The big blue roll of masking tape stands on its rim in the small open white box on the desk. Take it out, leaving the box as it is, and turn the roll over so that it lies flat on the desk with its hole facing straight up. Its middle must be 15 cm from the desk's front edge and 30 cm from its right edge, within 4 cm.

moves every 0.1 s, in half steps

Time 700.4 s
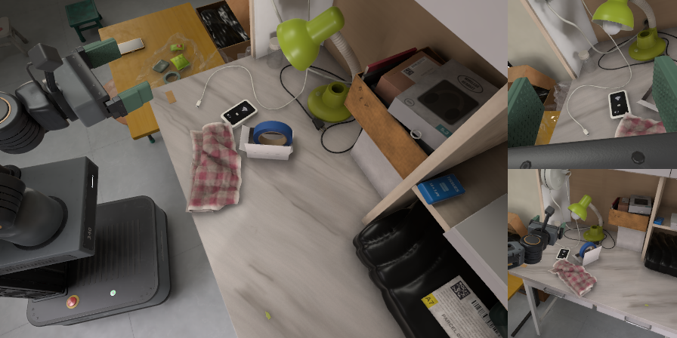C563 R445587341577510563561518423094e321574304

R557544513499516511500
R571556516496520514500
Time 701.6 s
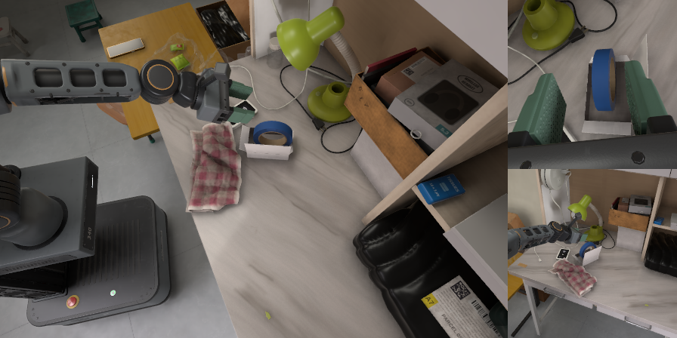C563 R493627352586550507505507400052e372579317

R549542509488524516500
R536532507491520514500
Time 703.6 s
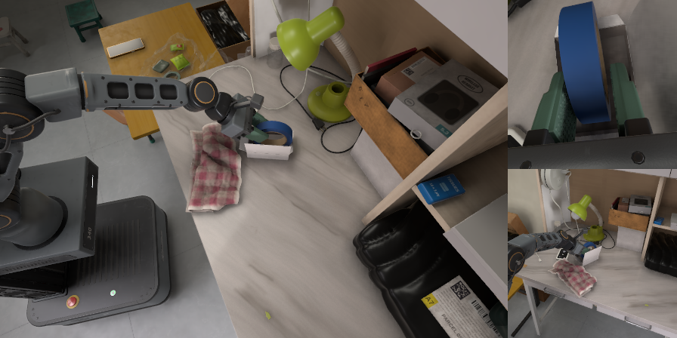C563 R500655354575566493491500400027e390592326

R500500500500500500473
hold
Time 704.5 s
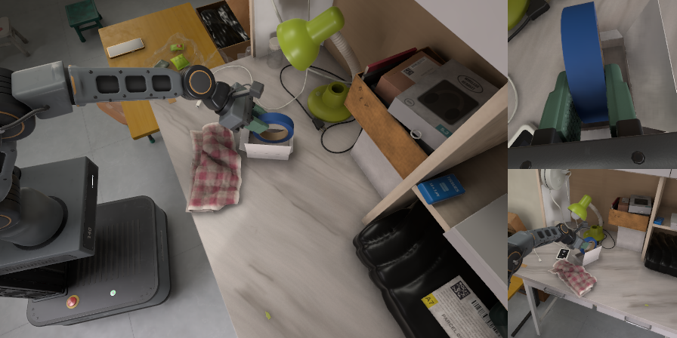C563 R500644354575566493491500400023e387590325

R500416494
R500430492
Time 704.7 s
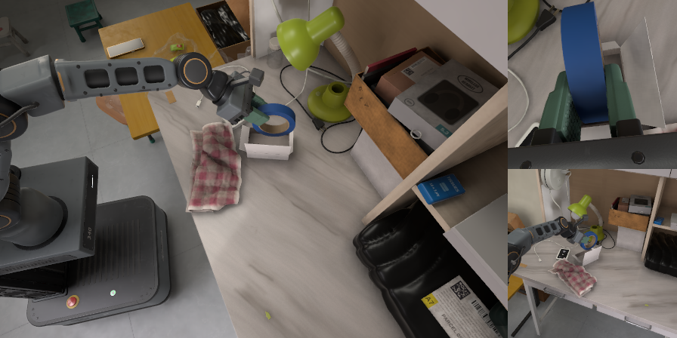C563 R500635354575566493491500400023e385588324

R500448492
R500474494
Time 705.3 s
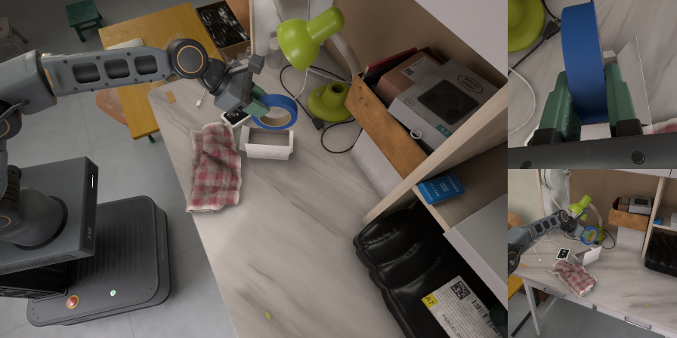C563 R500628352575566493491500400023e385587323

R500500500
R500494494497498500500
R502484485489496499500
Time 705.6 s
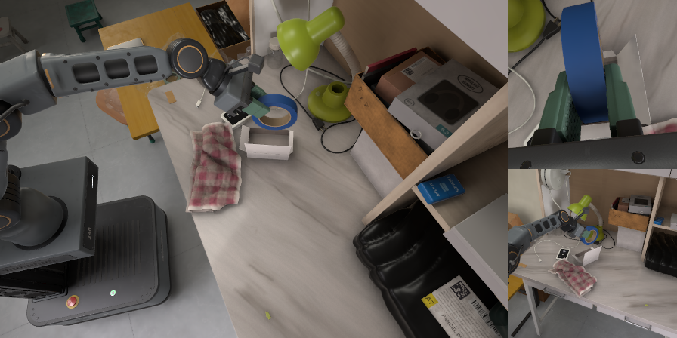C563 R500628352575566493491499400023e384587323

R504476469480494502500
R505474452473492503500
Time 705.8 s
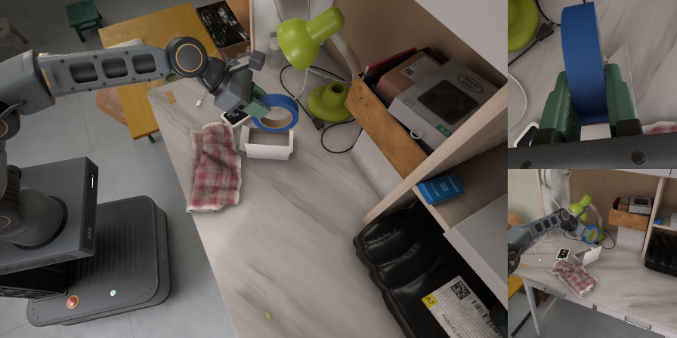C563 R501625349575565490494492401023e384587323

R507478434467492503500
R509484421464492505500
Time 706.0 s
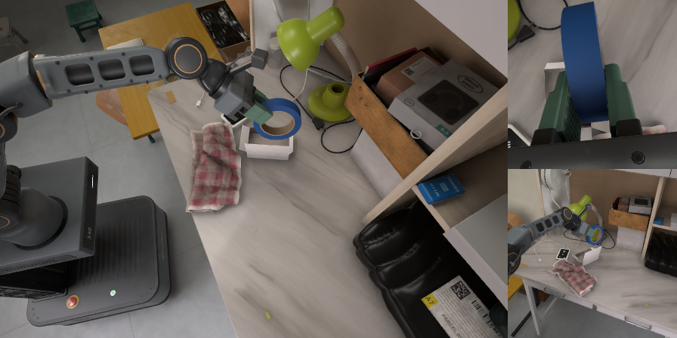C563 R501622342575565484497480402023e384586321

R511494411464492508500
R512504406466492510500
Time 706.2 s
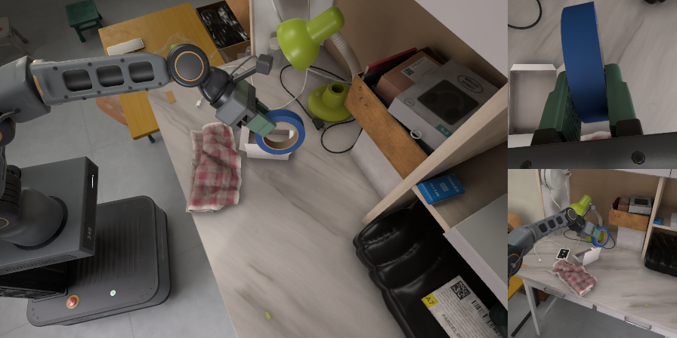C563 R503622333573564478501467406023e385586319

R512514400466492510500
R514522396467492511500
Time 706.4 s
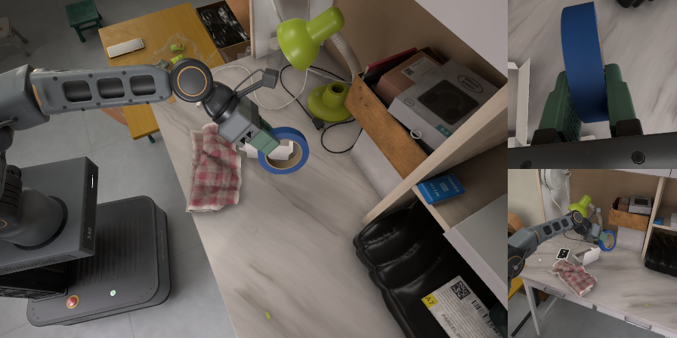C563 R504623322572564472506455411023e386586316

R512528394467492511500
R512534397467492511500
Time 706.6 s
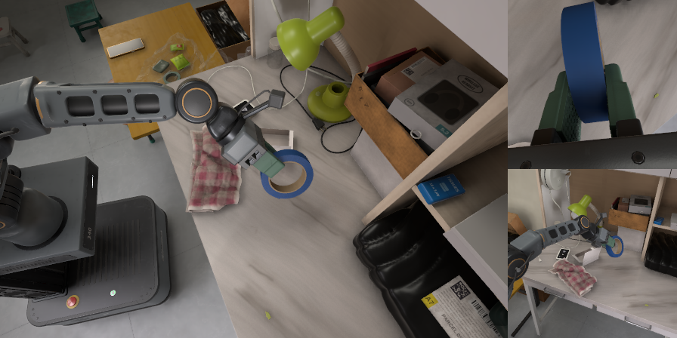C563 R506626310570563466511445417023e387587313

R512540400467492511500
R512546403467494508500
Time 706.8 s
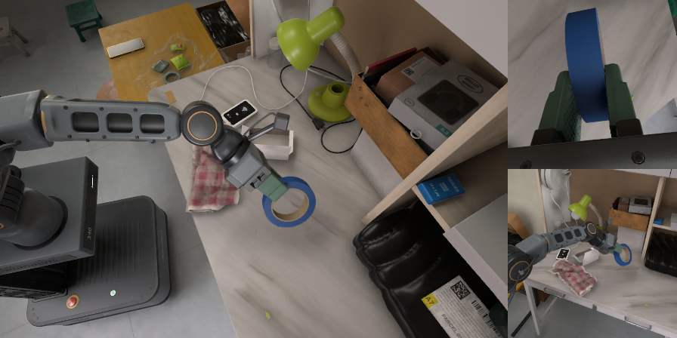C563 R507629302569562462515438423023e389588310

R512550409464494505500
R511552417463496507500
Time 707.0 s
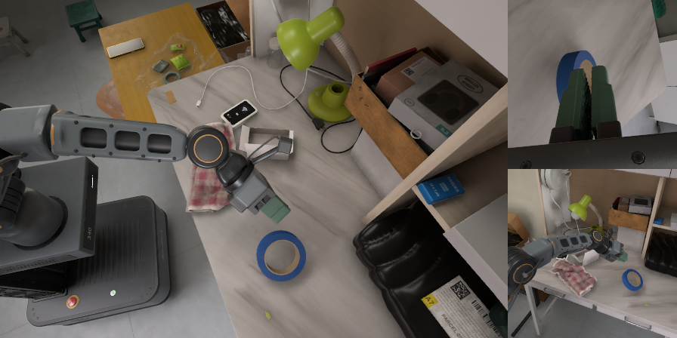C563 R508636289568558455519426435000e391590307

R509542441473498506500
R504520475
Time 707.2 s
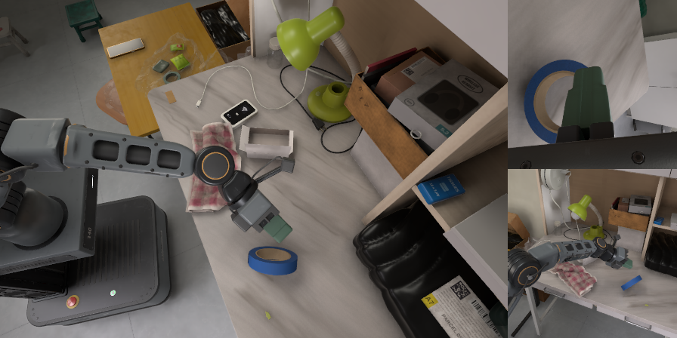C563 R509641282567554449522420444000e394592306

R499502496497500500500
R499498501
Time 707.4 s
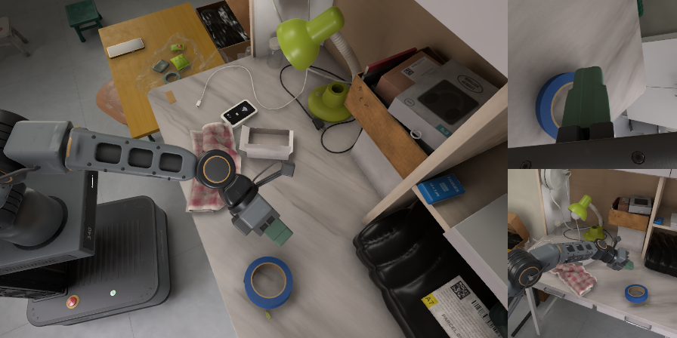C563 R509641281567554449522420445000e394592306

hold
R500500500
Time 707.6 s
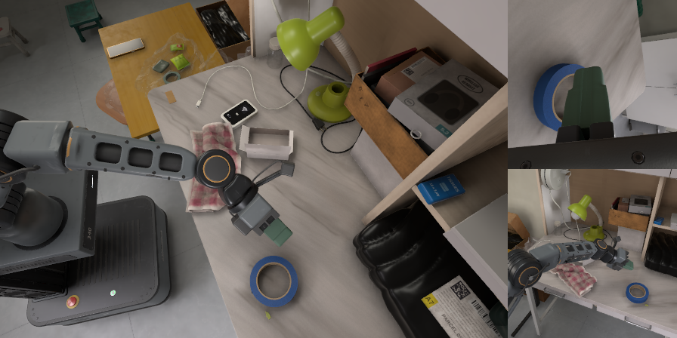C563 R509641281567554448522419445000e394592306

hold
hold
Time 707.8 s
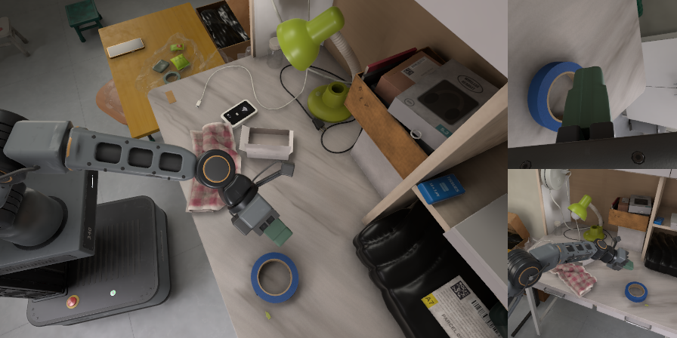C563 R509641281567554448522419445000e394592306

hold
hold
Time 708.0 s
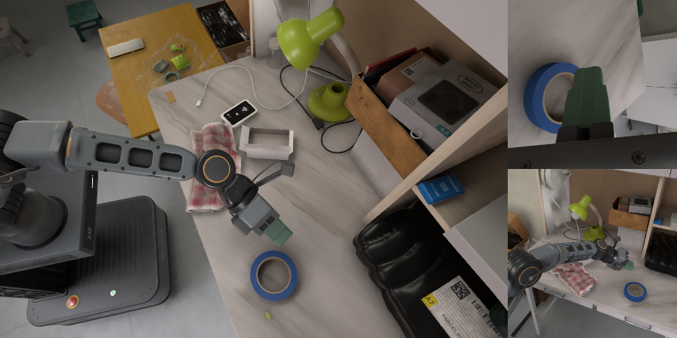C563 R509642281567554448522420445000e394592306

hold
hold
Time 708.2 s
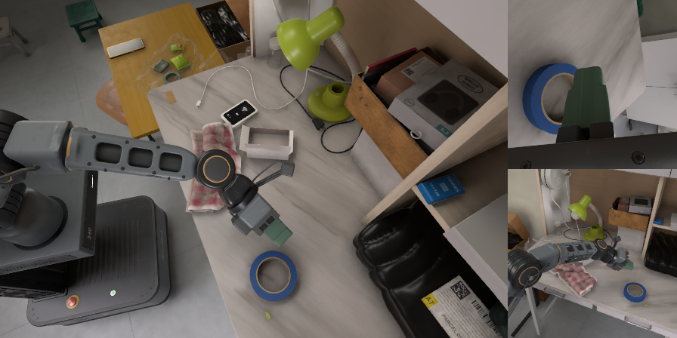C563 R509642281567554448522420445000e394592306

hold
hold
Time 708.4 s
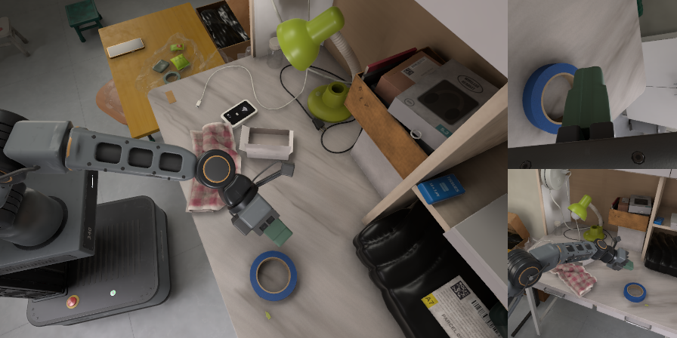C563 R509641281567554448522420445000e394592306

R501498499504502499540
R502498496509506495540
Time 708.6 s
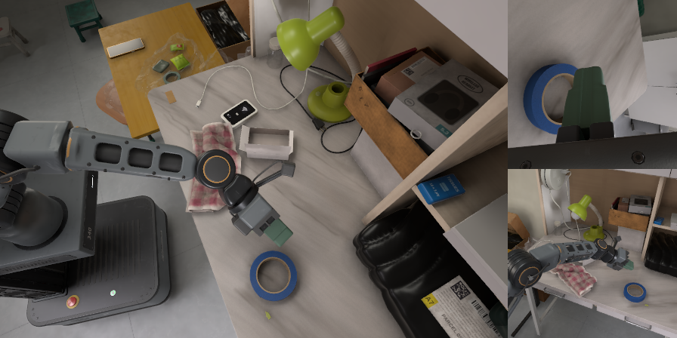C563 R509641281567554449521420443000e394592306

R502500493516512491540
R502500493520516490540
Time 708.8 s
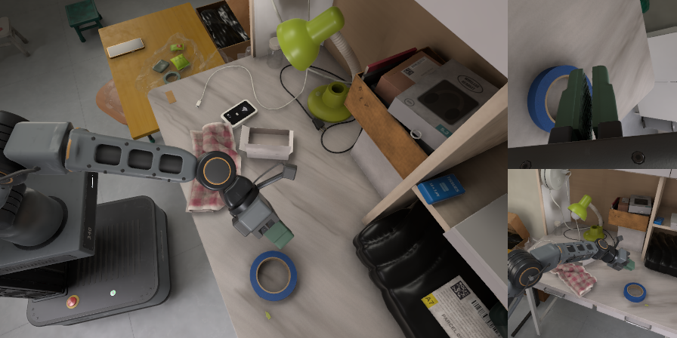C563 R510641280566555449514424437010e394592305

R503500492523518487538
R505502493525518486500
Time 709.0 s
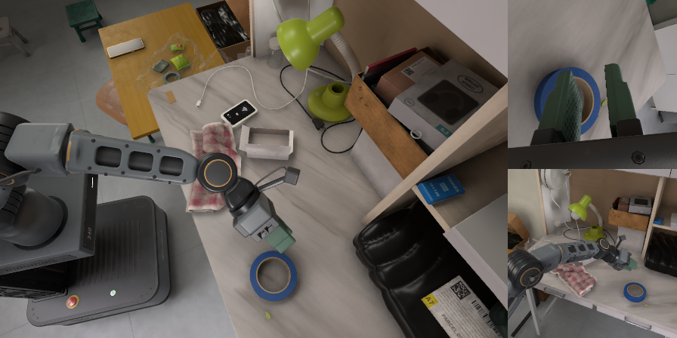C563 R510641279565556449506429429028e395593305

R505506493526520487500
R503506492526520487500
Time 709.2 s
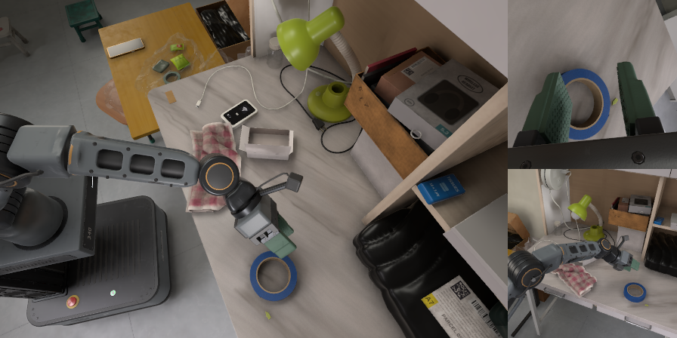C563 R510642278564558450497437423043e395594304

R503506492526520484500
R503508492525520486500
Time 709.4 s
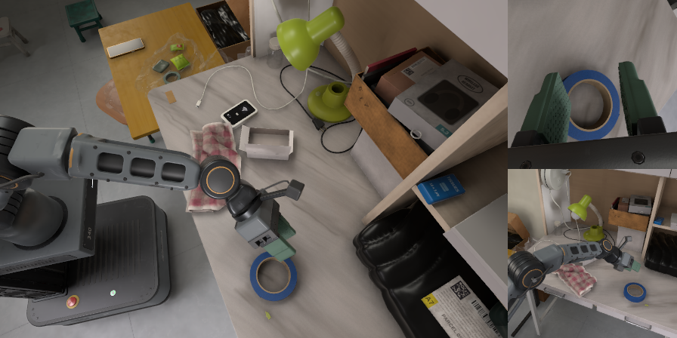C563 R511643278564559451487445417043e396594304

R503512492525520486500
R505514490525520486500
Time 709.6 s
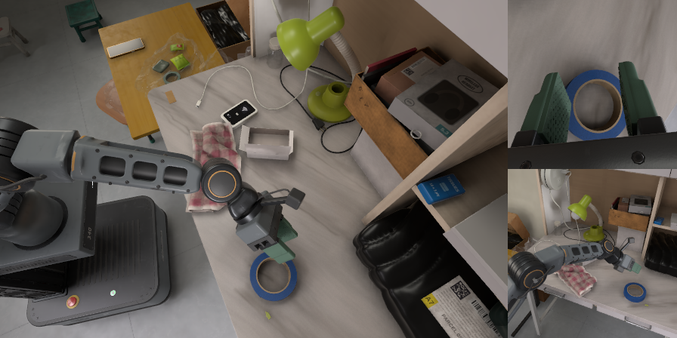C563 R511644277563560452478454414043e396595303

R505516490526522487500
R505516493525522488500
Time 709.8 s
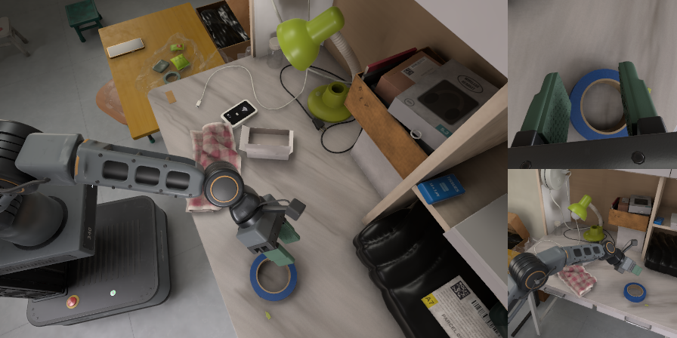C563 R512646275562562452469464412043e398596303

R503518492523522487500
R503520492525522486500
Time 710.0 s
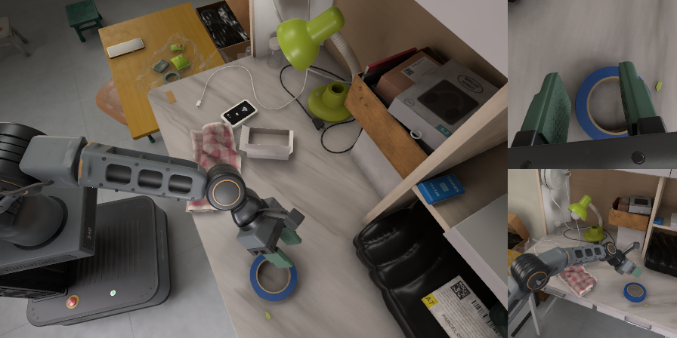C563 R512648275561563453460473412043e398597302

R503522492526522487500
R505524493525522488500
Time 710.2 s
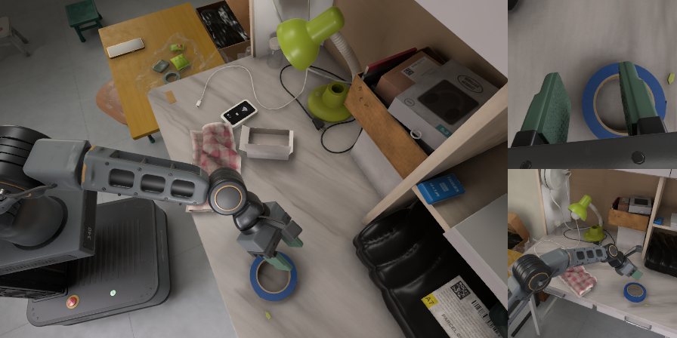C563 R512650274560565454451484414043e399598302

R503526492522520488500
R503522492518518490500
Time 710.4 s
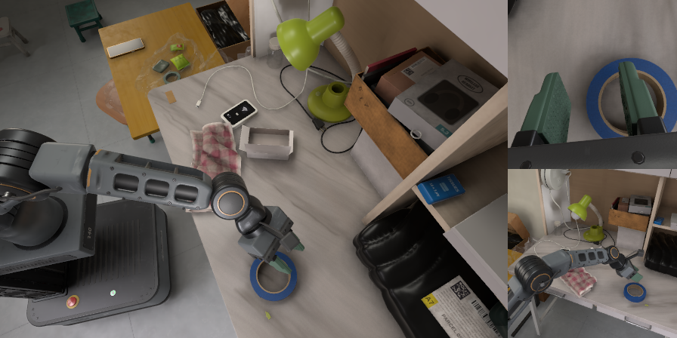C563 R513653273560566454446491416043e400599301

R502516493515514492500
R503512497510510496500
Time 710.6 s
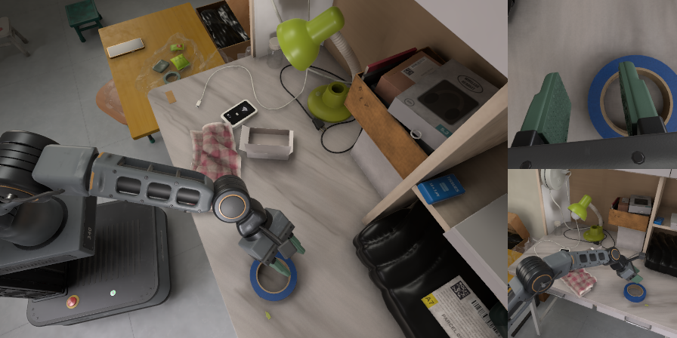C563 R513655272559567455440499420043e401600301

R501506499
R500502500501500499500
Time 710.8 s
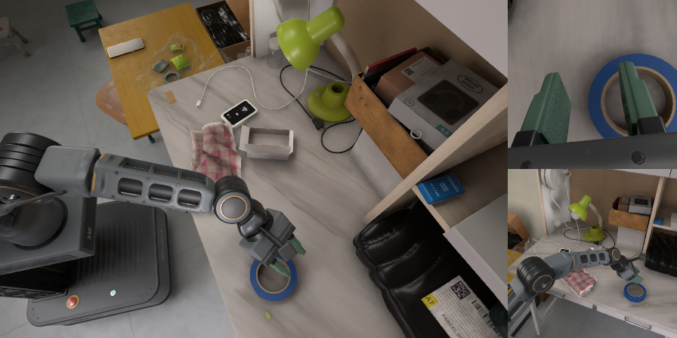C563 R513655272559567455439500420043e402601301

hold
hold
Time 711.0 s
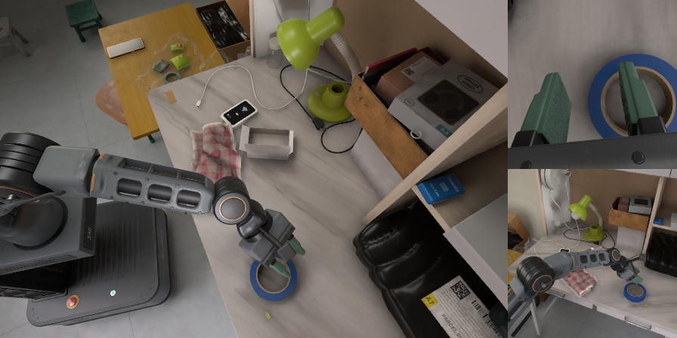C563 R513655272559567455440500420043e402601300

R500516503
R500534503
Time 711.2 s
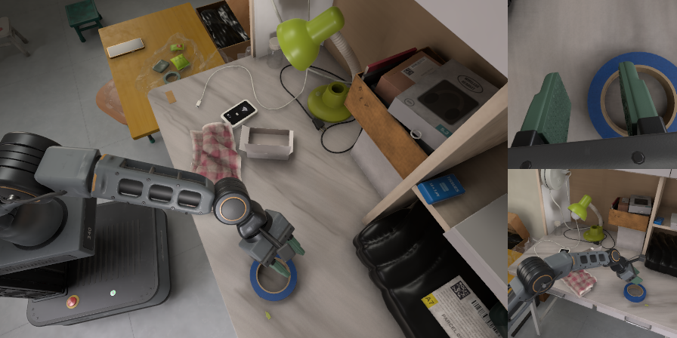C563 R513658272559567455440500420043e402601301

R500548503
R499552501
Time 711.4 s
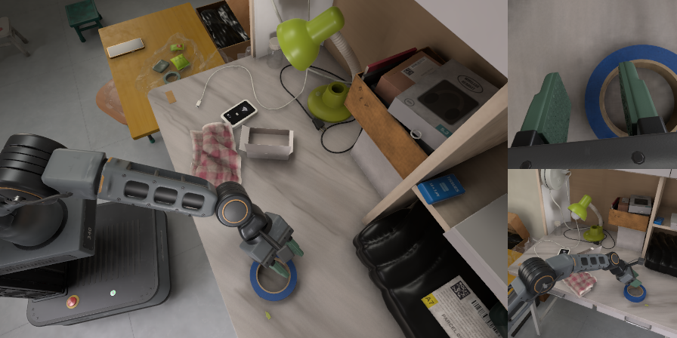C563 R513663273559567455440500420043e403602301

R500544500
R500530500
